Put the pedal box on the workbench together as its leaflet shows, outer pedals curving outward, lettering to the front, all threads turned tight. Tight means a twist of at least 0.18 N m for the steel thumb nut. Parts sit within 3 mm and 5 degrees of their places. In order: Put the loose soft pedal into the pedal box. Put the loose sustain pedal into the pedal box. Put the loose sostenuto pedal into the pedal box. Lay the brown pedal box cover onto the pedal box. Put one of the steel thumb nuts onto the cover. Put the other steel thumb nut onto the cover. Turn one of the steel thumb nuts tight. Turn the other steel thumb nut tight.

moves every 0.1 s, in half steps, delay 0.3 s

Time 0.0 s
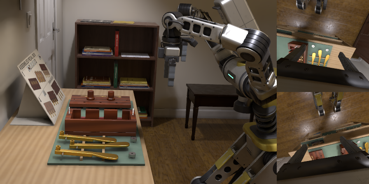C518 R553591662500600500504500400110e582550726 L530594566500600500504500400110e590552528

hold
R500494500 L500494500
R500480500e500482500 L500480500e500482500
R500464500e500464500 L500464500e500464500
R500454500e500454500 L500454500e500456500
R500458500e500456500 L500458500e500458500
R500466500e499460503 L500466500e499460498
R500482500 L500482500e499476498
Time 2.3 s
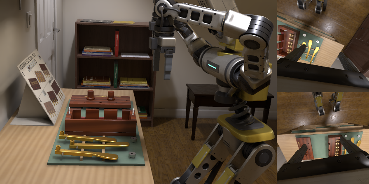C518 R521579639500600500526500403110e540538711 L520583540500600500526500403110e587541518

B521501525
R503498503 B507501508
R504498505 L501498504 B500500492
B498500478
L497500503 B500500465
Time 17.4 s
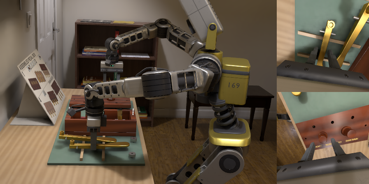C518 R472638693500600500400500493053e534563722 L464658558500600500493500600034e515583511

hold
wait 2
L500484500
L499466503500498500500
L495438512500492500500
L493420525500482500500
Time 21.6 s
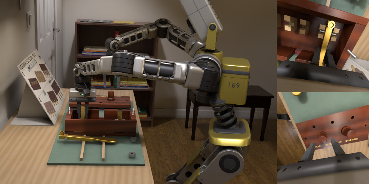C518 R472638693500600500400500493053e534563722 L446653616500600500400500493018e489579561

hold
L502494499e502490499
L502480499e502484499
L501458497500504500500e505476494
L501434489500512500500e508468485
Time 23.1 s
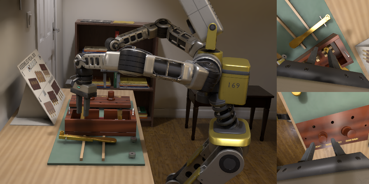C518 R472638693500600500400500493053e534563722 L449640591497600497434500575034e496572540

L506534452498554501500
L502532474498530501500
L501524489500512500500
L501512496500504500500
hold
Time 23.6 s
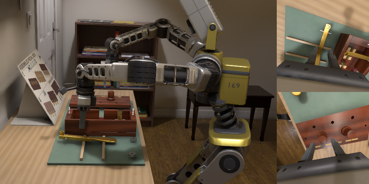C518 R472638692500600500400500493053e534563722 L451646574493600499490501600034e504577524

hold
hold
L501510502
L501524502501500502500
L500538500e497506503
L500544500
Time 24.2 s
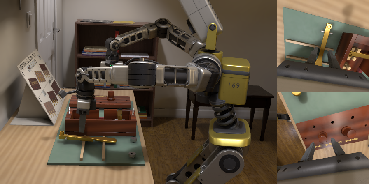C518 R472638693500600500400500493053e534563722 L451648573493600499493501600034e504578523

L500536500
L500524500
L500510500
hold
hold
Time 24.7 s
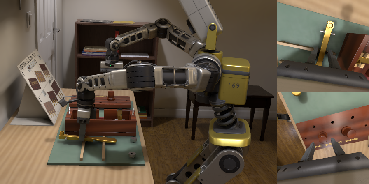C518 R472638693500600500400500493053e534563722 L451658574492600499493500600034e503581524

L500500500500502500466
hold
hold
hold
hold
hold
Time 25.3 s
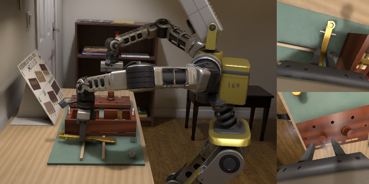C518 R472638692500600500400500493053e534563722 L451658574492600499494501600018e503581525

R500514500 L500486500
R500530500 L500468500
R500546500 L499438503502496499500
R502554499 L503414510502490499500
R500546500 L508408527500474500500e498460513
R500530500498500501460 L516422543499454498500e489460526
R501514502498500501460 L520450559501440496500e482468537
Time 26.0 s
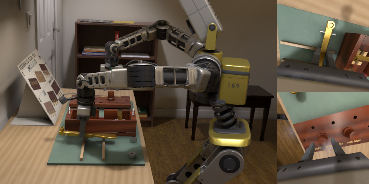C518 R471643692500600500400500493053e533566722 L451652574492600499493500600018e504579524

R503504501500500500460 L523476566501432496500e479476542
R500500500501500502469 L524490570501430497500
L524494570503428497500
L526498570503428497500
L524498570503428497500e481488548
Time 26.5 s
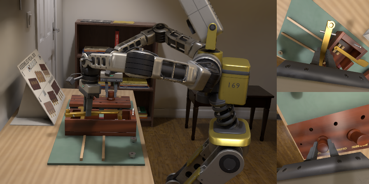C518 R472651692500600499400500493031e532570722 L455636586495600497451500587018e501571530

Re501506502 L524500570504428499500e484486549
L523502568504428499500e486488548
L522506564504432499500e487492546
L520510559504442501500e490496541
L514516540504460501500e492504528
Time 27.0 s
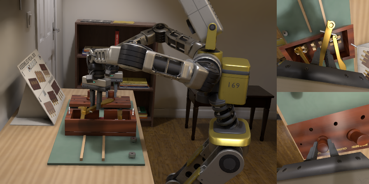C518 R472651692500600500400500493031e532570723 L462636605499600497407500538018e496568544

L508518520502478499500e495506516
L502510506e497504505
hold
hold
hold
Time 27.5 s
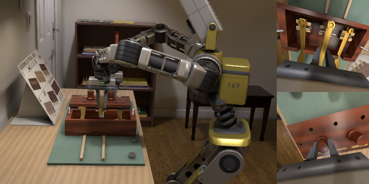C518 R472651692500600500400500493031e532570723 L466640617500600499400500493018e493568553

L500506500502500499500
L499518498
L501530497
L502534499
L500530500
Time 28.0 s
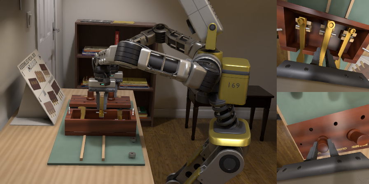C518 R472651692500600500400500493031e532570723 L466642617500600500400500493018e493568553

L500522500
L501516502e499500504
L501512502
L500508500
L500508500
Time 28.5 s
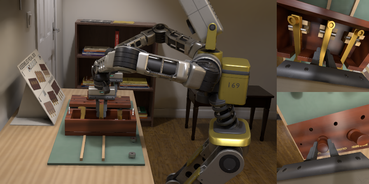C518 R472651692500600500400500493031e532570723 L466651617500600500400500493018e492573553

L500504500
hold
hold
L500502500501500502516
hold
hold
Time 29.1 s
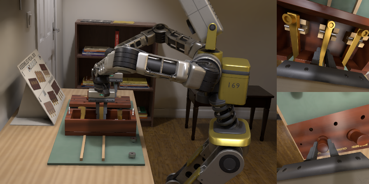C518 R472651692500600500400500493031e532570723 L466653617500600500400500493018e491573554

hold
L502494499
L502482499
L506468500
L517456501497500499500
L534460502496500499500
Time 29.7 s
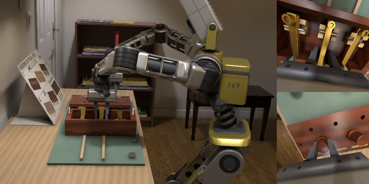C518 R472651692500600500400500493031e532570723 L466653617499600500400499493034e491573554

L553478502494500500500
L564496503493500498500e504480507
L566502505491500499500e504480511
L557514503e500490515
L539530503496500499500
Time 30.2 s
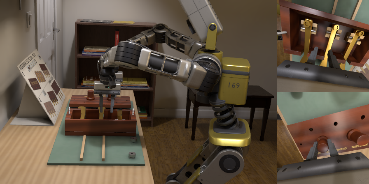C518 R472651692500600500400500493031e532570723 L473644617499600497400499493034e493568553

L519536500
L506530500
L502518499
hold
hold
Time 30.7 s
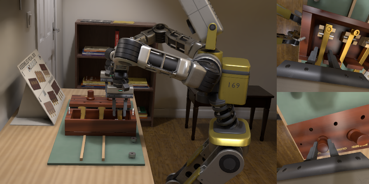C518 R472651692500600500400500493031e532570723 L485649618500600492400500493034e493567556

R500500500500500500500 L500500500500500500466
hold
hold
hold
hold
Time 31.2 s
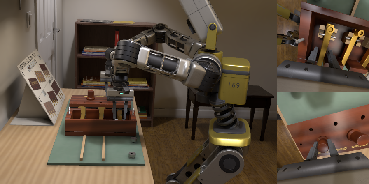C518 R472651692500600500400500493031e532570723 L486652618500600492400500493025e492568556

hold
L499496498502500499500
L501496496504500501500
L501494496506500500500
L503494495508500500500
L501496497511500501500
L500500500511500501500
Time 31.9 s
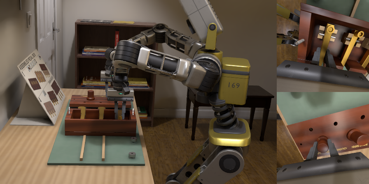C518 R472651692500600500400500493031e532570723 L486652617500600494400500493018e492568555

L500502500511500501500
L500502500511500501500
L500502500509500501500
L501502502509500501500
L500502500
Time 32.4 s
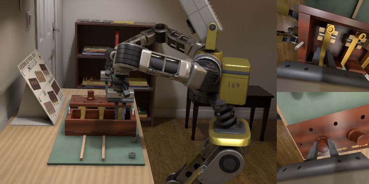C518 R472651692500600500400500493031e532570723 L486652617500600503400500493018e493570549

hold
hold
L501498502502500499500
hold
L500498500
hold
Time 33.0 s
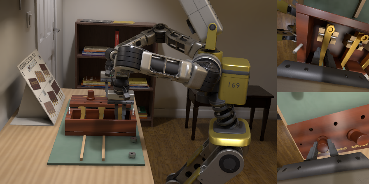C518 R472651692500600500400500493031e532570723 L486653617499600507400500493018e494571546

hold
hold
L500496500
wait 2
R500490500 L500496500500500500516
R500476500 L500494500
R497452499 L502484499
R498434492 L502470499
R501418475 L501442496500504500500e514470490
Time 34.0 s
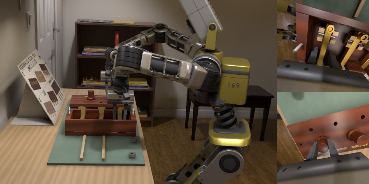C518 R472650693501600500400501493031e532570723 L486653617499600508400500493034e494571546

R504412453 L501420489500510500500e521462479
R507420429 L503414470500528500500e527470460
R508438412 L502420447498548501500e532482446
R509458401 L499438429496564501500e534496435
R509470395 L500458420496574501500e536508432
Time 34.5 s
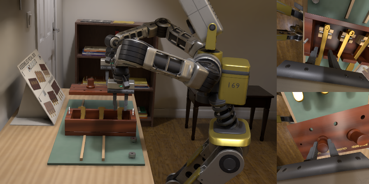C518 R472631686501600500400501493031e534562721 L486638615500600508400500499034e497565543

R511482392 L501474416496578501500e538516434
R511486392 L501484414496580501500e539522438
R511492392 L499492415496582501500e540528439
R511494392 L498496413496582501500e543530443
R511498392 L498500413497580503500e547532443
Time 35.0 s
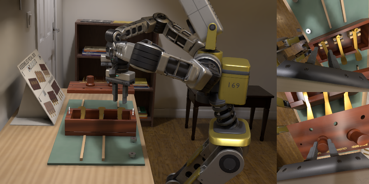C518 R475623658501600500400501493031e528555707 L486626595502600505419499558034e506565526

R511498392 L499500415499580503500e550532447
R511500394 L499502415499582503500e552532452
R510502398 L499502415499582503500
R508502412 L500504420499576504500
R506502431 L499506429499568504500
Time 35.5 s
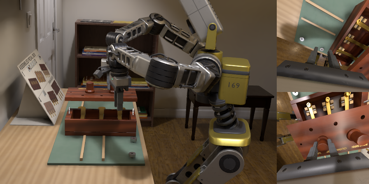C518 R478623629501600500400501493031e522555687 L486625572503600501480499598034e519573510

R503506457 L499508448499552503500
R502510480 L498508467498532501500
R500508494 L500504485498516501500
hold
L502500499500500500500
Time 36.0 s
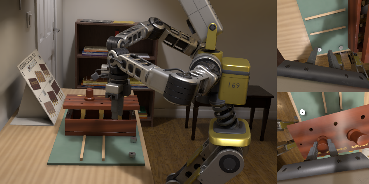C518 R480625610501600500400501493031e520558670 L485626554500600500538500592034e532582501

hold
R498496501499500504500
R499500503
R499504503499502504500
R498508501
R498508501
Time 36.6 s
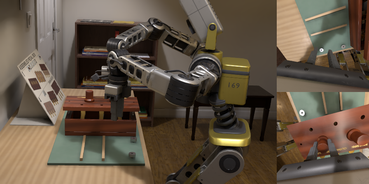C518 R480626610500600500400500493031e520559669 L485627553500600500542500591034e533583500

R500508500
R500506500
R500506500
R500508500
R500510500501500502500
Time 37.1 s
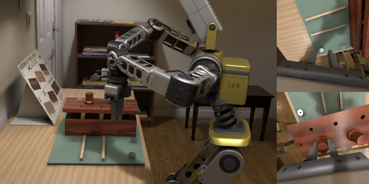C518 R479629610499600499400499494031e519560670 L485627553500600500542500591034e533583500

R500508500
R500506500
R500506500
R500508500
R500508500
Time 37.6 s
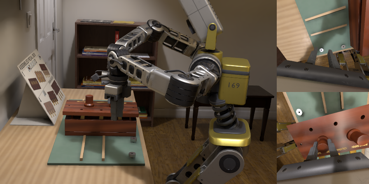C518 R479632610499600500400499494031e519561669 L485627553500600500542500591034e533583500

R500508500
R500508500
R500506500
R500506500
hold
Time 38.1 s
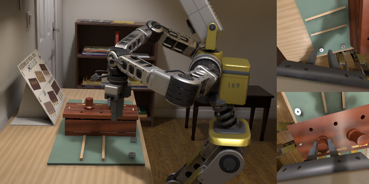C518 R479635611499600500400499494031e518562669 L485627553500600500542500591034e533583500

hold
hold
R500496500501500502500
hold
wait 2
R500500500500500500523
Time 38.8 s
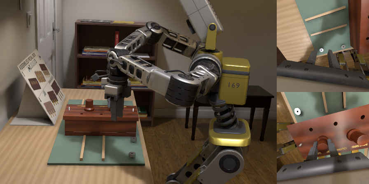C518 R480636611500600500400500494031e518563669 L485627553500600500542500591034e533583500

hold
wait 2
R500496500
R498484501501500502500
R501466502499496503500 L501502504500502500500
R507444510500488500500 L505506511501506502500
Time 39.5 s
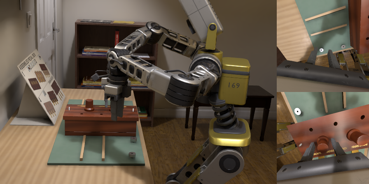C518 R480636610500600500400500494054e518563669 L485627553500600500542500591034e533583500

R515436529500470500500 L513514521501512502500
R524452551500446500500 L519524536503518501500
R533472567500428500500 L527534552503526503500
R538486574501420497500 L534544563504534505500
R540492574502420499486e518494585 L538548568504536505500
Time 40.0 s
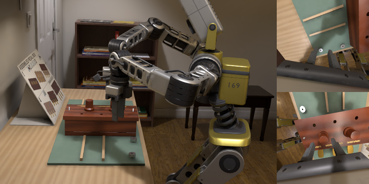C518 R481625613499600500402499483054e520558673 L487628555499600500546500589034e533583500

R540496574500420500500e522498583 L538550568504536505500
R538496574499418498500e524506583 L537550566506536505500
R538500576501418497500e525512580 L533548559505532503500
R538502574502418499500 L524540545503524501500
R538502574502420499500 L517530526503514501500
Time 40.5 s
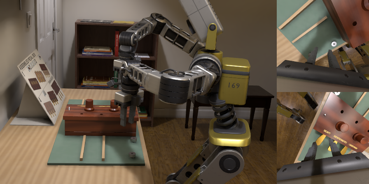C518 R491621632499600499437498422040e524555696 L495640571496600504570501571034e527582503

R538502574502420499500 L509520514503506501500
R540500574502418499500 L504510505
R537502572502420499500e545520566
R536506568502426499500e547518559 L500500500500500500500
R530506558502436499500
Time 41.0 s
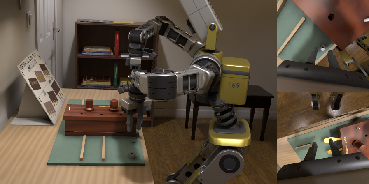C518 R501621652500600499508499400040e532560718 L501650582495600507582500557034e519583508

R521508540502456499500
R512508524500474500500
R505504509500488500500
hold
hold
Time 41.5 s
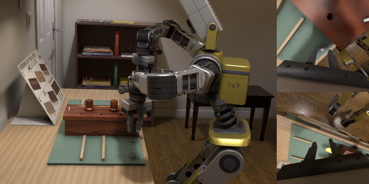C518 R510622669500600500564500423040e544565732 L502650582495600507582500557034e519583508

hold
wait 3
L498502501
hold
hold
hold
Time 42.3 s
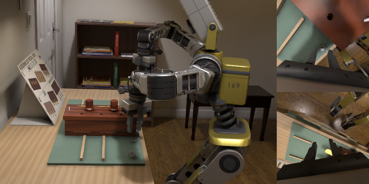C518 R510623670500600500568500426040e545566733 L501650582495600507582500557034e519583508

L501510497
L501524497
L502538499
L500544500500502500500e491506505
L500538500
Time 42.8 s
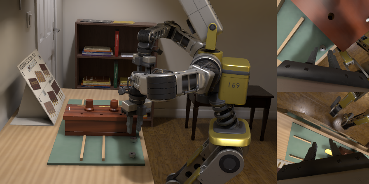C518 R510623670500600500568500426040e545566733 L501652582495600507582500557034e519583508

L500524500
hold
hold
hold
L500500500500500500466
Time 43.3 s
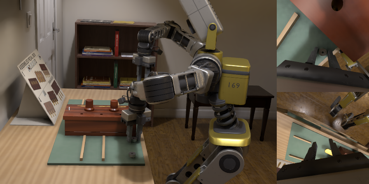C518 R510623670499600500568500426040e545566733 L502661582495600507583500556034e517585510

hold
hold
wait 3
L500486500
L500466500
L499438503
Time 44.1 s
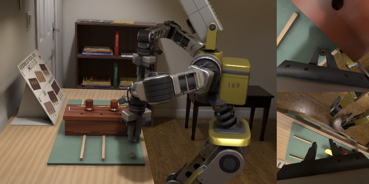C518 R510623670500600500568500426040e545566733 L502661582495600507583500556023e517585510

L500416506
L499400517
L499398530
L496414556e458442547
L496436581
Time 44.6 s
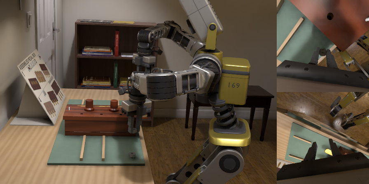C518 R510623670500600500568500426040e545566733 L501649582495600507583500556023e519582508

L495468598
L495494600
L497512578e453482579
L497520551
L497520524
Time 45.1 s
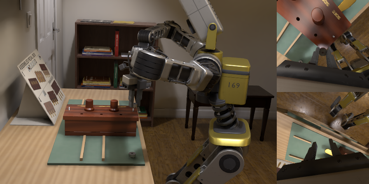C518 R510623670500600500568500426040e545566733 L501629599495600507583501556023e507569523

L498516507
hold
hold
hold
L500502500
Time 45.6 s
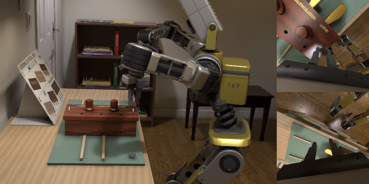C518 R510623670500600500568500426040e545566733 L500633611495600507583500556023e499567536

L499506498
L499508498
L500508500
L500510500
L500510500
L500510500
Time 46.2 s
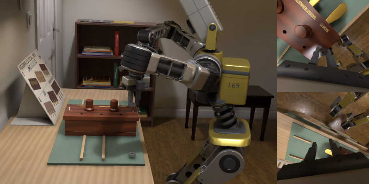C518 R510623670500600500568500426040e545566733 L500634611495600507583500556023e499568536

L500510500
L500508500
L500508500
L500506500
hold
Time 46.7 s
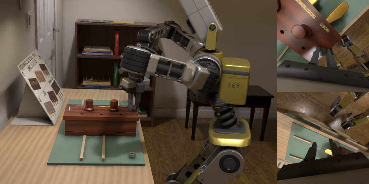C518 R510623670500600500568500426040e545566733 L500637611495600507583500556023e499569536

hold
L500502500500500500517
hold
hold
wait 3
L500492500
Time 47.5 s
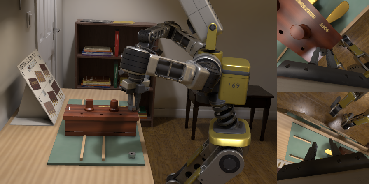C518 R510623670500600500568500426040e545566733 L500638611495600507583500556029e499570536

L500478500
L500472492500482500500
L499474475500454500500e517480482
L500480460499430498500e523484472
L500486454499416498500e525488467
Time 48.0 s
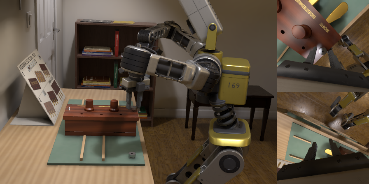C518 R510623670500600500568500426040e545566733 L500635611495600507582500557040e499569536

L500492452499412498500e525494467
L500496452499412498500e525498467
L500498452499410498500e525500467
L502498451499410496500e525502467
L502498451499410496500e527504466
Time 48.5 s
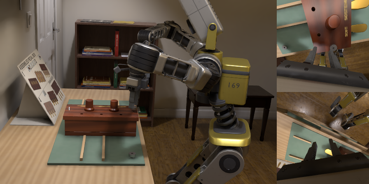C518 R510623670500600500568500426040e545566733 L500631600493600502527500596040e505566528

L500498452499410498500
L502498451499410498500
L502498453501410497500
L502500453502412499500
L500502454500412500500e536516466
